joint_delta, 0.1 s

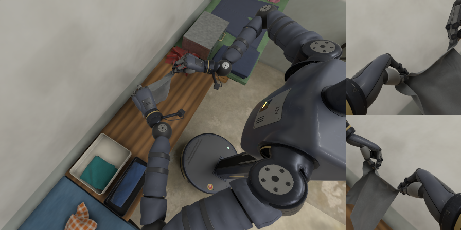R joints 70 53 -106 130 140 57 -72, 506 -70 285, 70 36 -62, 55 28 78, 0, tips 14 48 124, 25 51 126, 4 44 124, -10 43 56, -22 42 51. L joints 53 55 -79 119 -29 -34 95, 570 100 284, 66 -36 -66, -57 32 -75, 0, tips 14 -39 125, 22 -49 125, 8 -50 127, -11 -43 56, -22 -42 51. Torso joints 797. Base. Camera 305 348 876, 15 -35 -92, -85 -52 7

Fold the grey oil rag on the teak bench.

R449466495532456607465500t503522491i495486494m501493496r500500500l500500500 L493520527462470639540500t504474490i497512495m496513493r500500500l500500500 B500500500
